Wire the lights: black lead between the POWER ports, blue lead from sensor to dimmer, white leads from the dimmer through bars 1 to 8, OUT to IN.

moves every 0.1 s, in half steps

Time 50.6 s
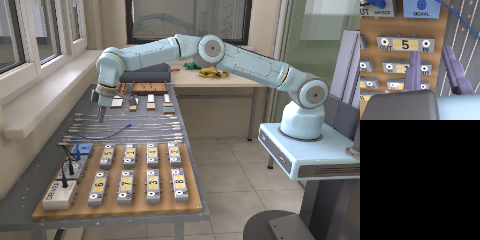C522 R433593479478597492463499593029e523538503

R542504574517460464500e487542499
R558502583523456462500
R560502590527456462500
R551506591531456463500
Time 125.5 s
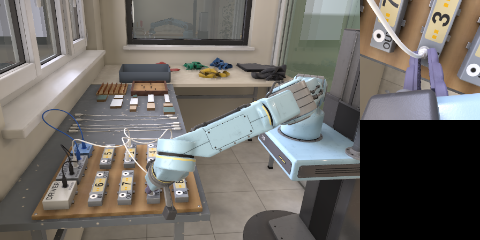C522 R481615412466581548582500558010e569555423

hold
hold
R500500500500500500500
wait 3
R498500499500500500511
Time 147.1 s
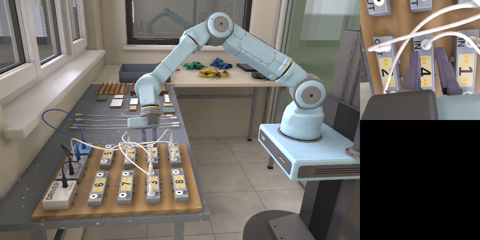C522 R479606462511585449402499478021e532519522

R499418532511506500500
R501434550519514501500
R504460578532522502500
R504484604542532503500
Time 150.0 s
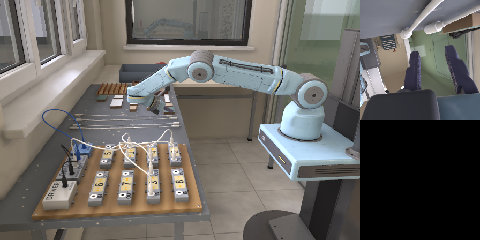C522 R491616572572552545447500585032e519552520

R501528509
R502530512
R501526509
R500516506500500500467
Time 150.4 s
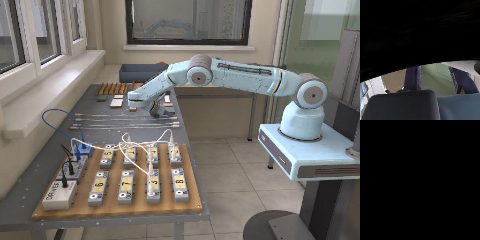C522 R491623574573553544448500585032e519557522

R497508507
R495502511
R493500510
R494500508
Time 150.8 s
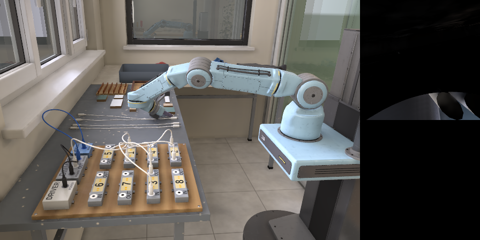C522 R490624576573553544448500586011e519560524

hold
hold
hold
R504488502
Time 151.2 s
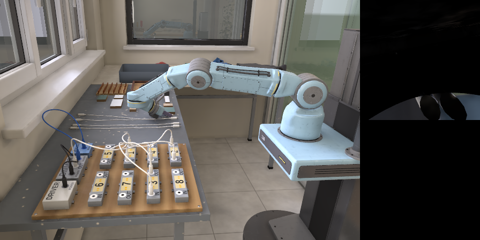C522 R489624576573553544448500585010e519560524

R511472500499500502500
R524448499497500507500
R536430498493500512500
R544420495487500521500e535368484
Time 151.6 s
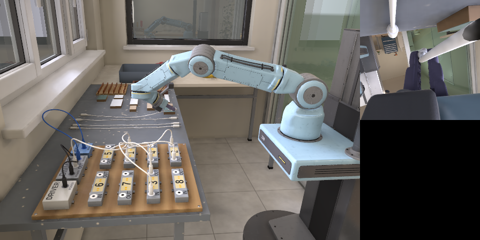C522 R494613576570558542448500585010e522544523

R546420489485502526500
R533416468482506532500
R514416445478508536500
R493420423479512539500
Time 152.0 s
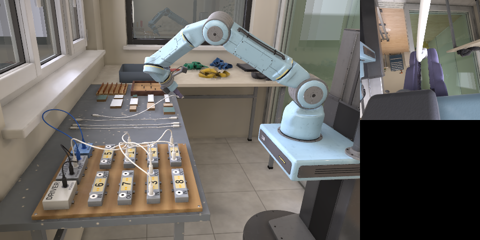C522 R501596569555578531451500587010e535515520

R479422411479516539500
R470430402481518540500
R467440399482518542500
R463460391481518546500
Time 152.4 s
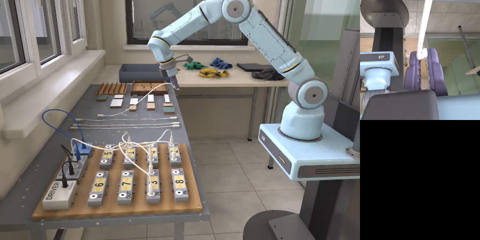C522 R496580548530594513462499593010e549497516

R461480386481520551500
R459502381482520553500
R459516385486520553500
R462530395490520550500
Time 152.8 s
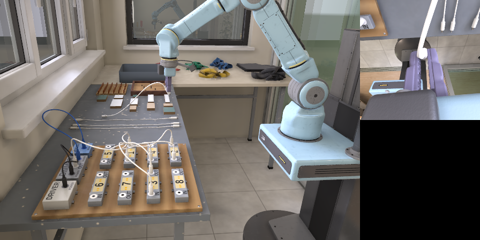C522 R487579523493600499477500597010e560488509

R464542400491518546500
R466548401492516544500
R466550396496516542500
R466552396497514538500
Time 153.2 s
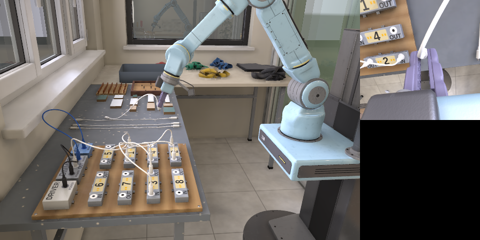C522 R480589501461592496490500600010e561488501

R469554404499510528500
R477558425499506519500
R486564451499504513500
R492562477
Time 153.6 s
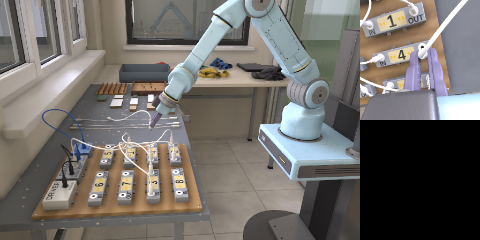C522 R475601485446584498496500600010e554495490

R497550492
R500530500
hold
R500502500
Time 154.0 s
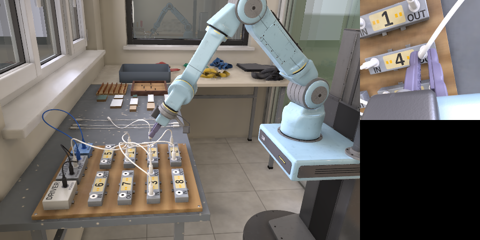C522 R475608484446584498496500600010e550499490

hold
hold
hold
R502508501
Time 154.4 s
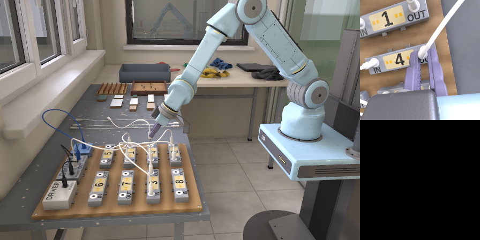C522 R475608484446584498496500600010e550499490

R503516499
R501522498
R501526498
R500524500
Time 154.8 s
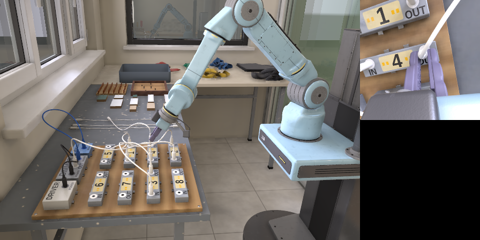C522 R475613483446584498496500600010e547502490

R500522500
R500526500
R500530500
R500530500
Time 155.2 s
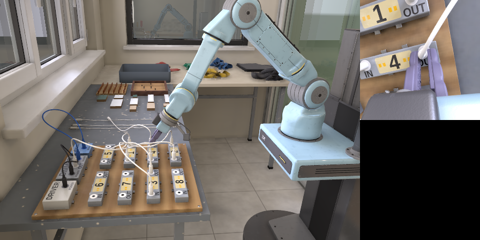C522 R475615483445583498496500600010e545504490

hold
R500512500
R500504500
R500502500
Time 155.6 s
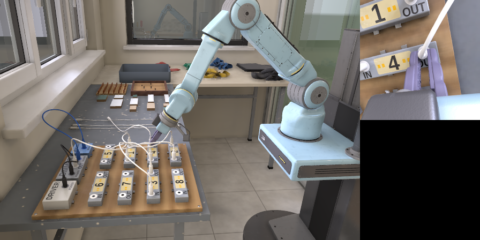C522 R475615483445583498496500600010e545504491

R500502500501500498500
hold
hold
R500502500500500500511
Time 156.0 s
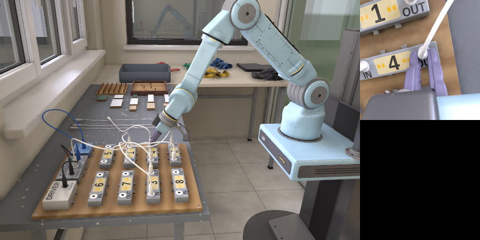C522 R475615483445584498496500600010e545504490

hold
R501502498
hold
hold
R501498498
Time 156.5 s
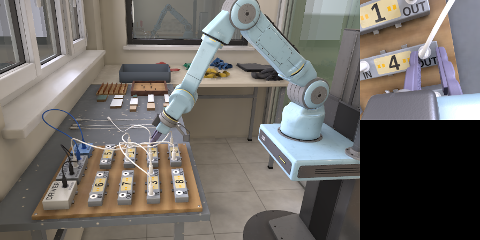C522 R475616483445584498496500600021e545504490

R502488496
R506472496
R512450498
R513426501
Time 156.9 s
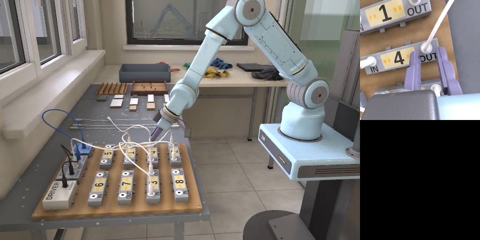C522 R476610483445584498496500600021e550500489

R508416508500494496505
R497424518501484487500
R482450533502472479500e506484548
R471478544505458472500e474508561
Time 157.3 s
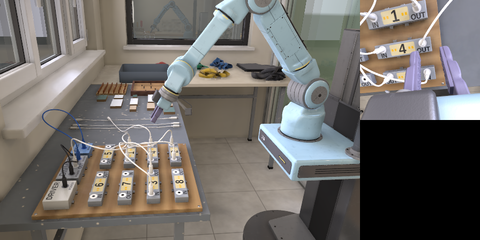C522 R476594486453588493485500599026e557492494

R464496554510450467500e454528563
R463502562512448466500
R465502563514450467500
R464502565518450468500
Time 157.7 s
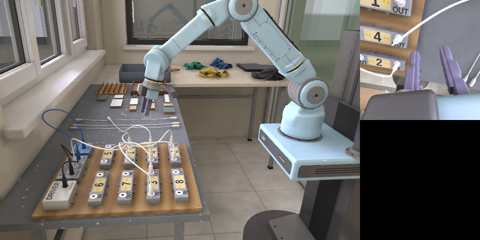C522 R468593499480597489448499586026e546500506

R464502565523450471500
R462502564525448471500
R461502566528448475500
R460502570531448478500
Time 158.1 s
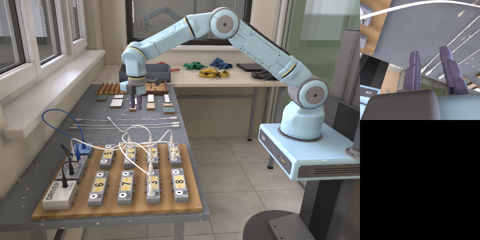C522 R459594514503600505419500559026e534515510

R459500567531448483500
R457500566532448485500
R455502570535448489500
R453508569536448491500
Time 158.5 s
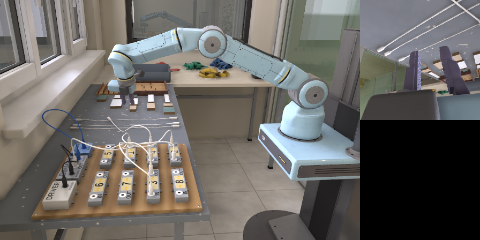C522 R450594529507594532403500523026e526530509

R452514569536448496500
R450518568537448500500
R450518566537448505500
R449520565536448507500
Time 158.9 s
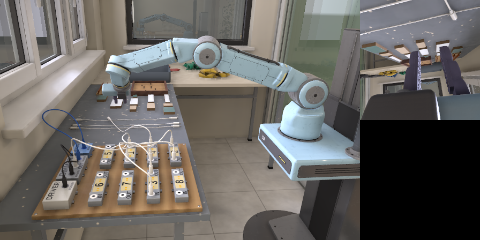C522 R439597544491582557401500484026e523538510

R446522566537448511500
R447522564535448515500
R449522559532448518500
R454530552525454517500
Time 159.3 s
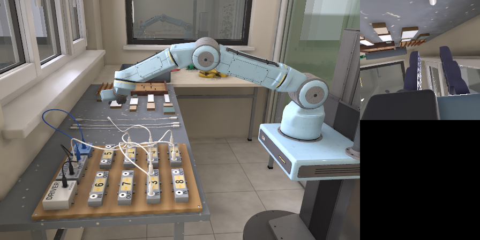C522 R427602558460562567415501448026e522540511

R465544537518466514500
R481558520509478510500
R491556507502488505500
R497544503
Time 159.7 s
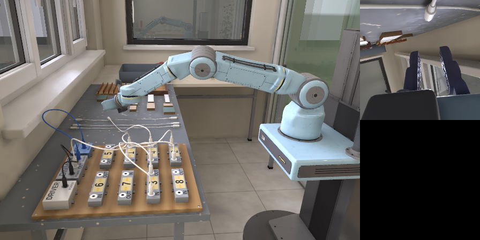C522 R422612564444553564425500434026e520548511

R500528500
hold
hold
R500500500
hold
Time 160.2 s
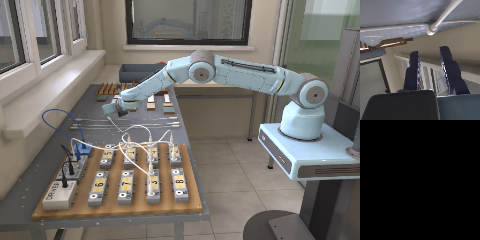C522 R422616564443553563426500433026e519551510

R498506499
R497514497500496500500
R496524494
R493528495500496500500
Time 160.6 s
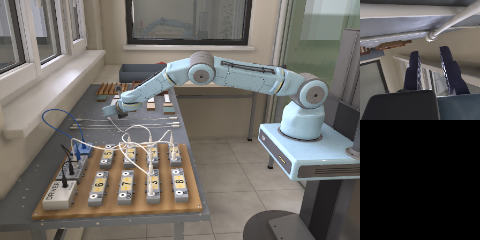C522 R421618563442553562427500432026e519553510

R491528496
R494520500
R494512498499500502474
R495504496
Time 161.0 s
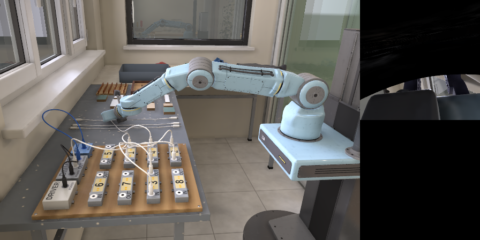C522 R420623563442553561427500431022e518558511

R494500493
R494500493
R495500496
R498500499
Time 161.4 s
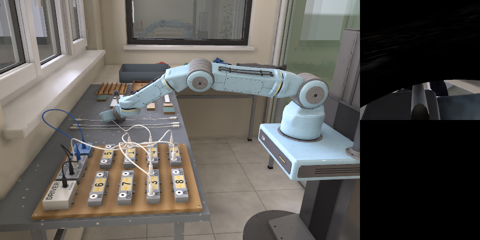C522 R419623561441553561427499431010e518559511

hold
hold
hold
R500488500
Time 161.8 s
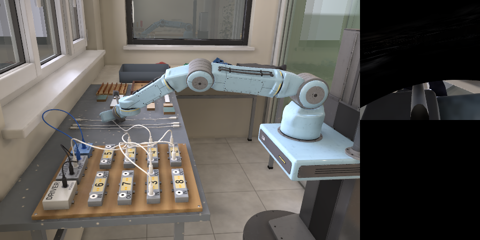C522 R419623562441553561427499431009e518559511

R501470498501500498500
R501446492497504497500
R504428484492508492500
R511420470485516485500
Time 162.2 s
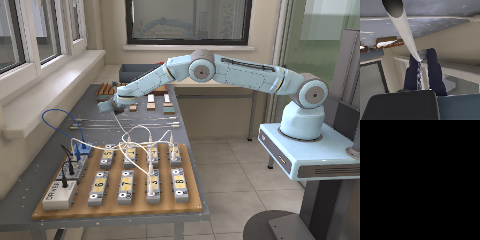C522 R419610559446558562424500434009e519550512

R516422452476522479500
R519432445470522479500e506476500
R520444448469520480500e499496491
R518450447471520481500e495518496
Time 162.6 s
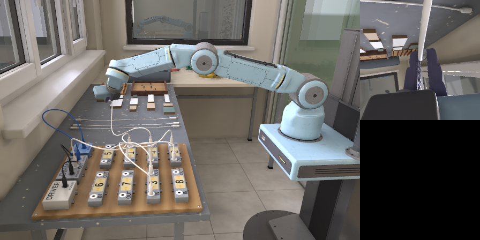C522 R423596547466577554415500447009e521544513

R529454441467522480500
R553456427459528478500
R565464412450532479500
R560482408448534480500
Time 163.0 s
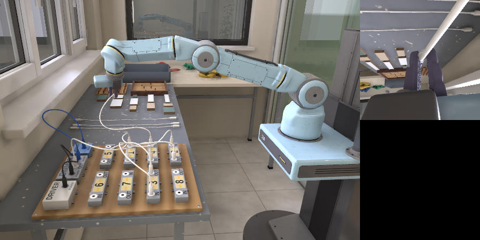C522 R434587531488594531406499465009e522542512

R550498408445536481500
R534506408443536485500
R521506409444534489500
R506510409444534494500
